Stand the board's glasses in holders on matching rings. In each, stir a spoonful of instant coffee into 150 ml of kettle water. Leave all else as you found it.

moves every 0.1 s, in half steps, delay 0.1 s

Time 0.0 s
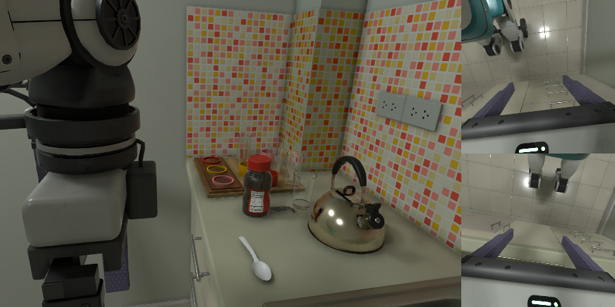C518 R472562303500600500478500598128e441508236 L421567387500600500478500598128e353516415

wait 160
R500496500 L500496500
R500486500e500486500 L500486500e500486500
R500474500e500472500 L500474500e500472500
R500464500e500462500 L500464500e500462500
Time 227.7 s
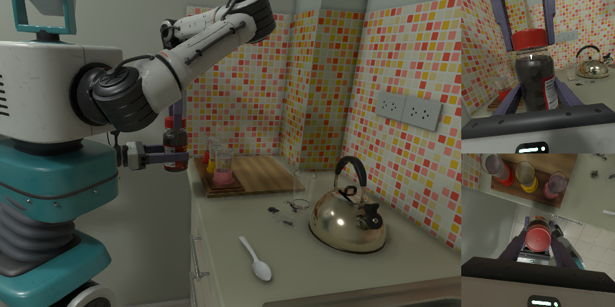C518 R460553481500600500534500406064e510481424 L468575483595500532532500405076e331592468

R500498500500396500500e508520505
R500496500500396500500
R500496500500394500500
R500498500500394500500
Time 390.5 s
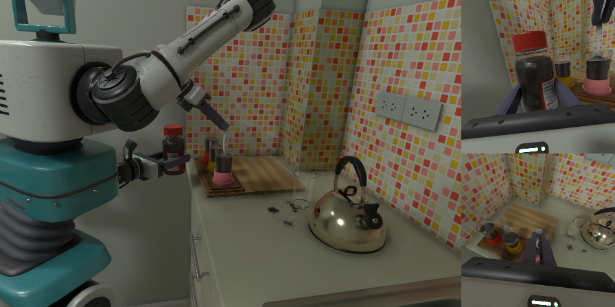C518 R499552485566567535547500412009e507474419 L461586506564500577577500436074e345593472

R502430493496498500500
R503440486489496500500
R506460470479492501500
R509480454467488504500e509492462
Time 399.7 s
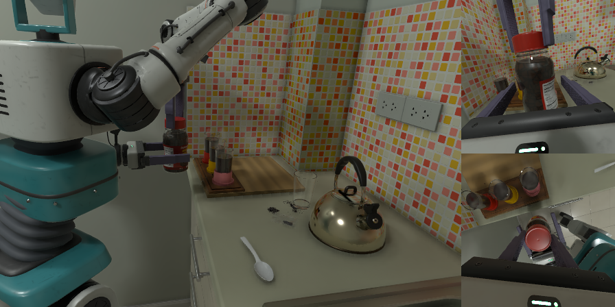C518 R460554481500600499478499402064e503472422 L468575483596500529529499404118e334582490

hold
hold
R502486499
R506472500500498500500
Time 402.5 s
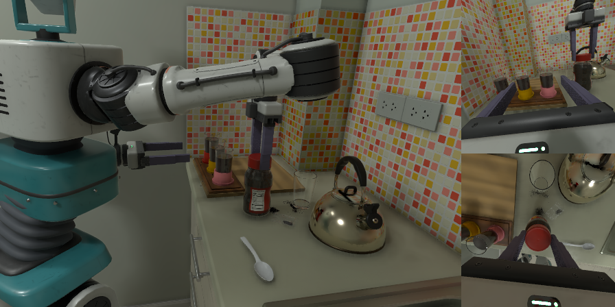C518 R523571447500600500524500403064e528503372 L468575483596500529529500404118e334582490

R500502500
R500502500
hold
hold
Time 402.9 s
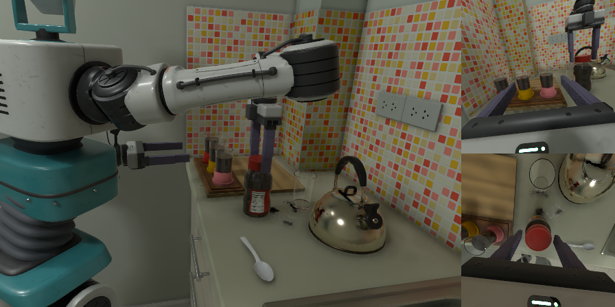C518 R523572447500600500524500403092e529503372 L468575483596500529529500404118e334582490

hold
hold
hold
R500490500
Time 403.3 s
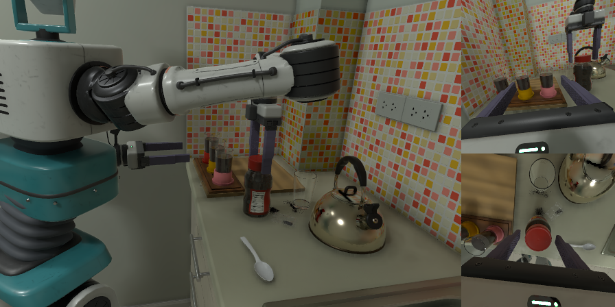C518 R523572447500600500524500403092e529503372 L468575483596500529529499404118e334582490

R500480500e496486501
R500464500
R500448500
R500442500
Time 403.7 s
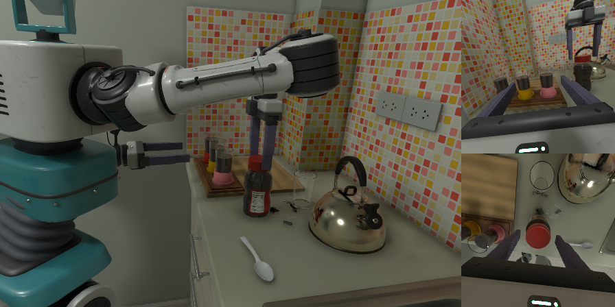C518 R523567447500600500524500403092e528501372 L468575483596500529529500404118e334582490

R500446500
R500460500
R500474500
R500488500
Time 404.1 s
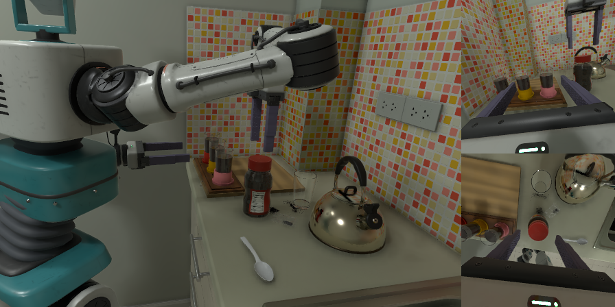C518 R523556447500600500524500403092e527498372 L468575483596500529529500404118e334582490

hold
R500500500
hold
R500500500500502500500
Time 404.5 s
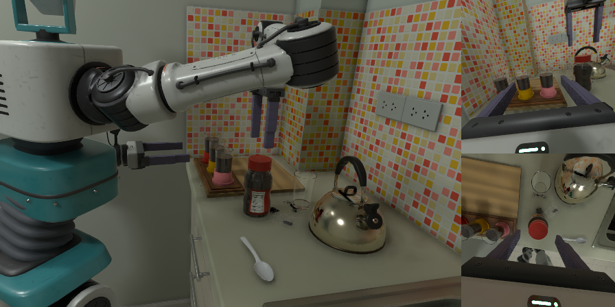C518 R523554447500600500524500403092e527498373 L468575483596500529529500404118e334582490

R503502497500504500500
R509504495500510500500
R517506489501518502500
R526508484500524504500
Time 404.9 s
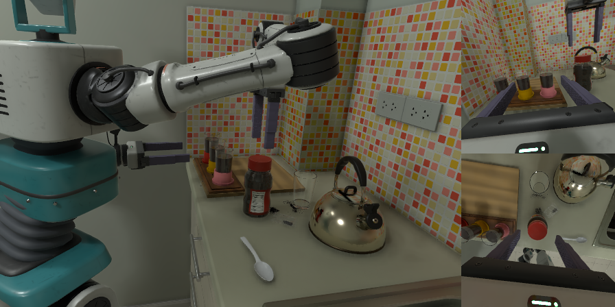C518 R524554446500600500520500402092e527498372 L468575483596500529529500404118e334582490

R533510479500530506500
R535512479500534506500
R537512478500536504500
R537512478500536504500
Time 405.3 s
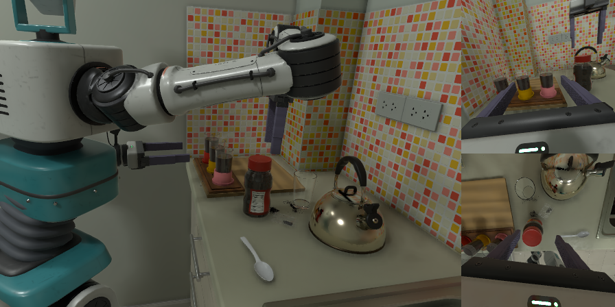C518 R530557442496600501497500400092e527502368 L468575483596500529529500404118e334582490

R537512478500536504500
R535516480501534504500
R529528485501528504500
R521542488499520503500
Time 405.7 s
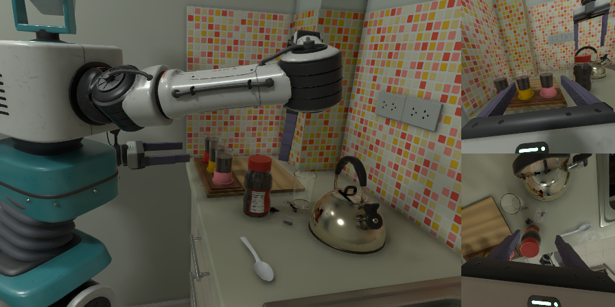C518 R538560437492600502470500405092e527506364 L468575483596500529529500404118e334582490

R512558493498512501500
R506570498500506500474
R501576497
R499580498
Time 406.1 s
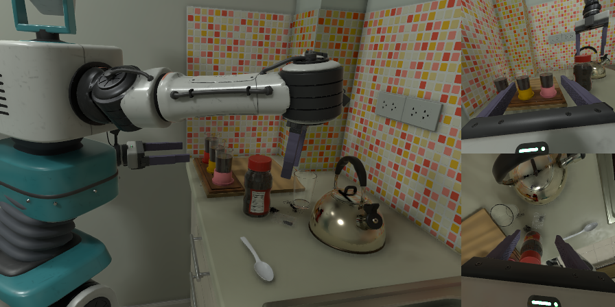C518 R542570436491600503460499408092e527510362 L468575483596500529529500404118e334582490

R500580500
R501578502
R501570502
R500560500e504520500
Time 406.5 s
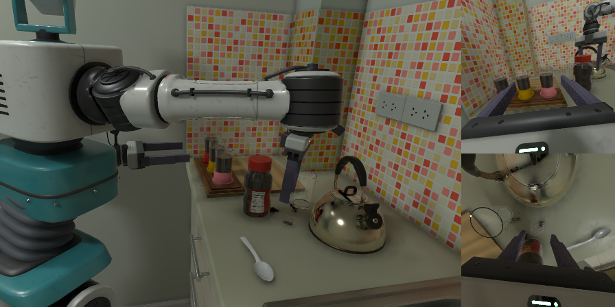C518 R542590435491600503460499408066e527514362 L468575483596500529529500404118e334582490

R500542500e500514500
R499526498
R501510502
hold
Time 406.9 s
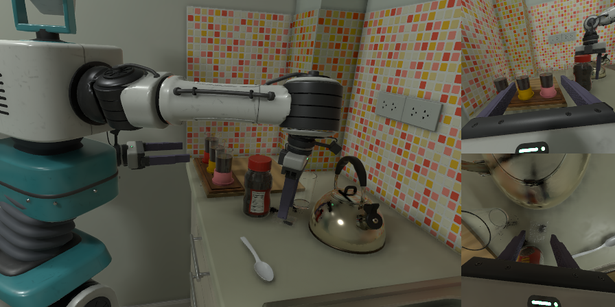C518 R542600435491600503460499408066e528516363 L468575483596500529529500404118e334582490

hold
hold
R503490501499496498500
R506482504499490498500
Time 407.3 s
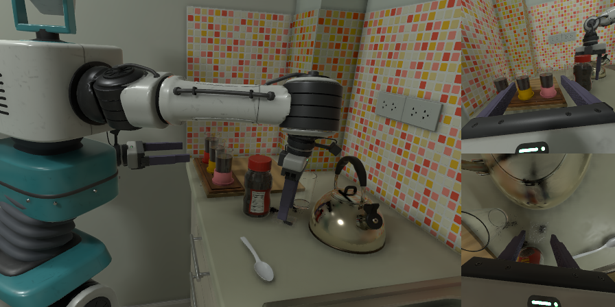C518 R542600435491600503460499408066e528516363 L468575483596500529529499404118e334582490

R510472505500482496500
R512468504500472494500
R512470504498460494500
R511476507498450494500
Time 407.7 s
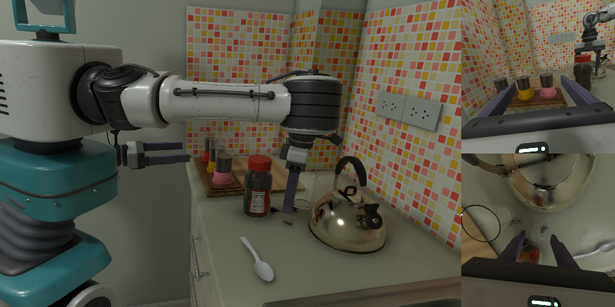C518 R544595436494600502473500404066e528515363 L468575483596500529529500404118e334582490

R509484507500444496500
R508492504500442496500
R507496502500440496500
R506496504501440497500
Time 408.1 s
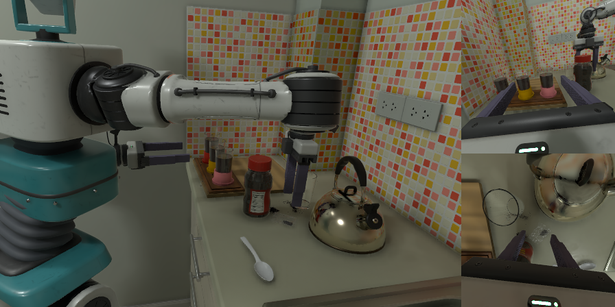C518 R546591437498600500514500401066e529514365 L468575483596500529529500404118e334582490

R505498502501440497500
R505498502501440497500e499490503
R503498501499440498500
R501498502499440498500
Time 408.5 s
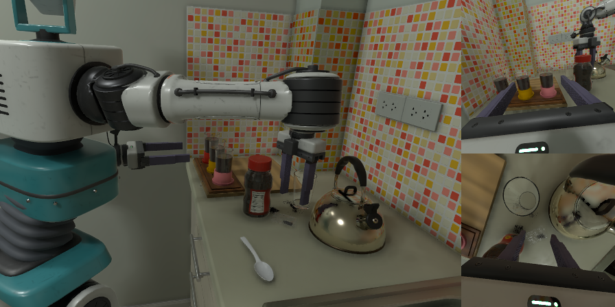C518 R547591438500600500558500418066e529513366 L468575483596500529529500404118e334582490

R500500500500440500500
R500500500500440500500
R500500500500440500500
R500500500500440500500
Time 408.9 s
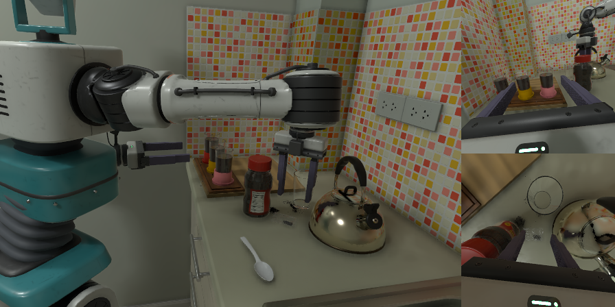C518 R547590438501600500588499453066e529513366 L468575483596500529529500404118e334583490

R500500500500440500500
R497502499500440500500
R497502499500440500500
R497502497500438500500
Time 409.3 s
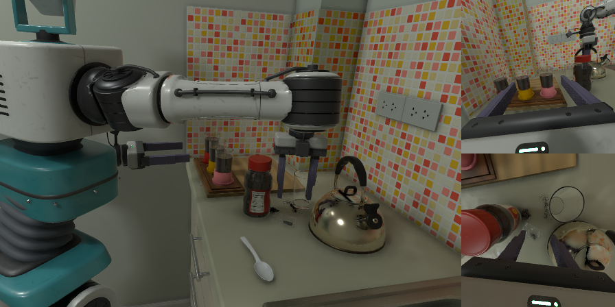C518 R547590438501600500600499498066e528514365 L468575483596500529529500404118e334583490

R492506496500438500500
R490508497500440500500
R490508495500440500500e498498494
R490508495500440500500e499496496
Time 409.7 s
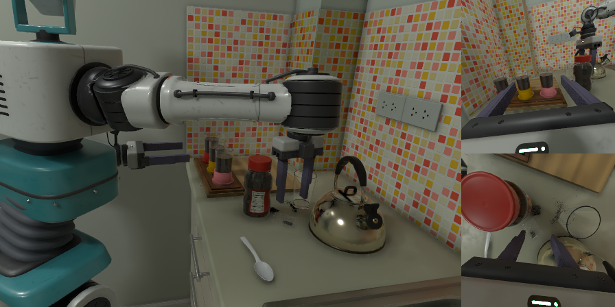C518 R545591438501600501590499544066e528515364 L468575483596500529529500404118e334583490

R490510495500442500500
R488514496498444501500
R488520496500450500500
R490528497500458500500
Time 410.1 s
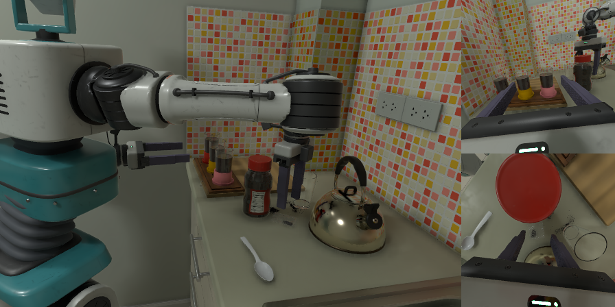C518 R543594436500600500562499579066e528515363 L468575483596500529529499404118e334582490

R494536496500470500500
R495540498500480500500
R498534501
R500528500500498500500
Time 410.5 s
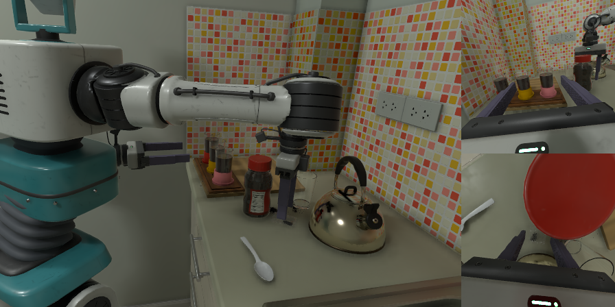C518 R542600436500600501542499591066e528516363 L468575483596500529529499404118e334582490

R500520500
R500512500
R500506500
hold
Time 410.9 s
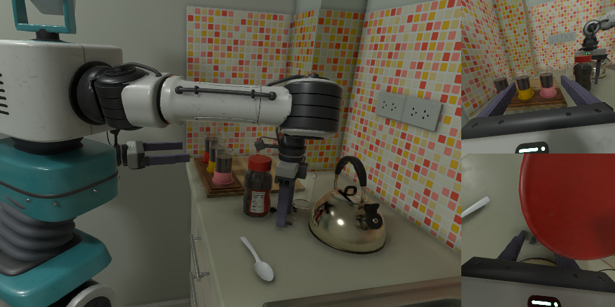C518 R541606436500600500539499592066e528517365 L468575483596500529529500404118e334582490

hold
hold
hold
hold
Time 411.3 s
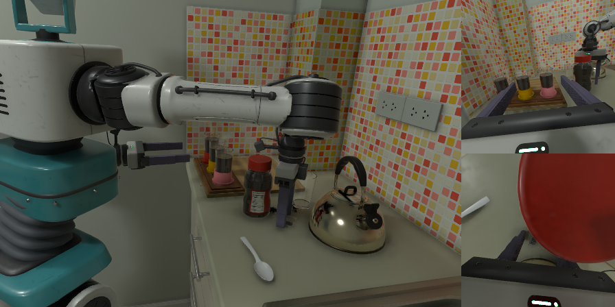C518 R541606436500600500539499592066e528517365 L468575483596500529529500404118e334582490

hold
hold
hold
hold
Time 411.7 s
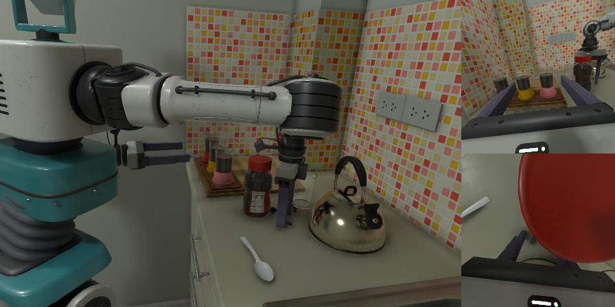C518 R541606436500600501539499592066e528517365 L468575483596500529529500404118e334582490

hold
hold
hold
hold
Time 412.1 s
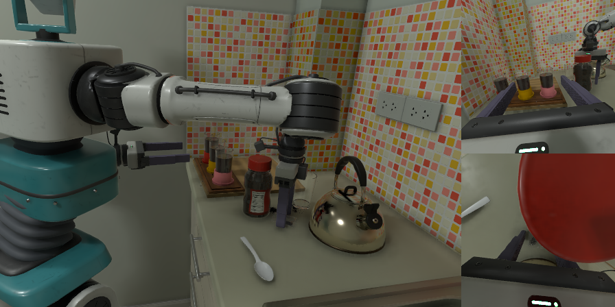C518 R541606436500600501539499592066e528517365 L468575483596500529529500404118e334582490

hold
hold
hold
hold
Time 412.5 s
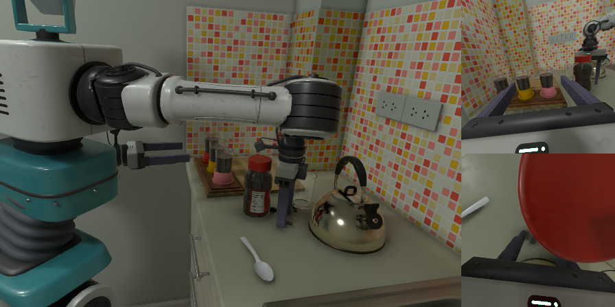C518 R541606436500600501539499592066e528517365 L468575483596500529529500404118e334582490

hold
hold
hold
hold
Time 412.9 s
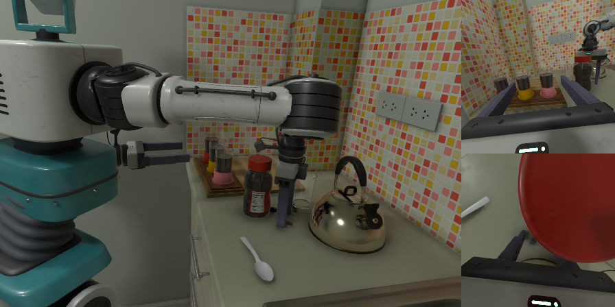C518 R541606436500600501539499592066e528517365 L468575483596500529529500404118e334582490

hold
hold
hold
hold
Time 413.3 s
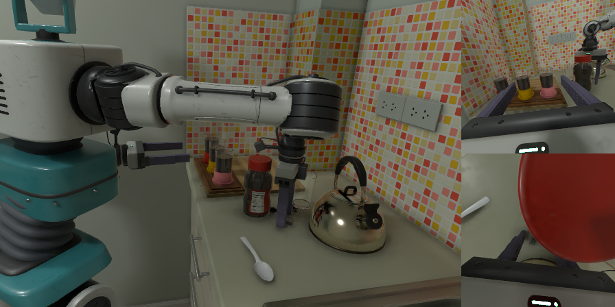C518 R541606436500600501539499592066e528517365 L468575483596500529529500404118e334582490

hold
hold
hold
hold
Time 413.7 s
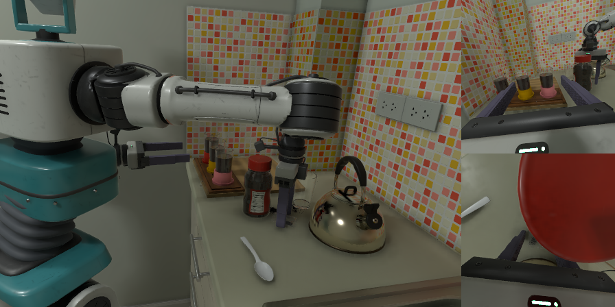C518 R541606436500600501539499592066e528517365 L468575483596500529529500404118e334582490

hold
hold
R500504500
R500510500
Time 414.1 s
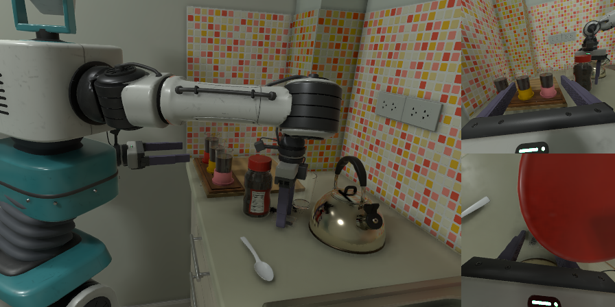C518 R541606436500600501539499592066e528517365 L468575483596500529529500404118e334582490

R500512500
R500500500
hold
hold
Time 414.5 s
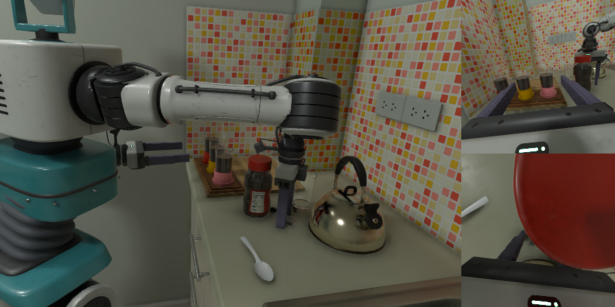C518 R541607436500600500539500592066e529517365 L468575483596500529529500404118e334582490

hold
hold
hold
hold
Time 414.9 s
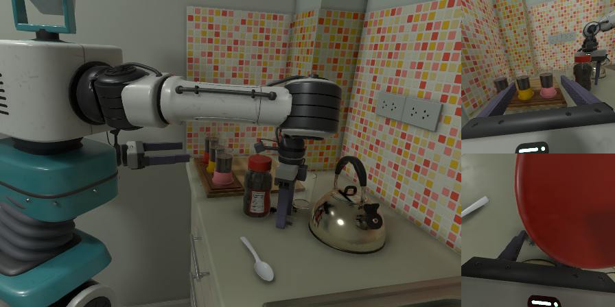C518 R541607436500600500539500592066e529517365 L468575483596500529529500404118e334582490

R500498500500500500497
hold
R500498500498500501496
hold
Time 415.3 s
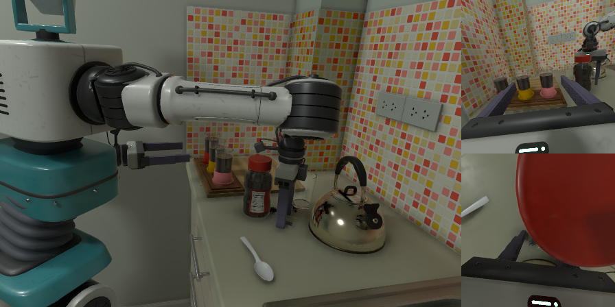C518 R541607436500600500539500592066e529517365 L468575483596500529529500404118e334582490

R500500500500500500497
hold
R500500500500500500497
hold
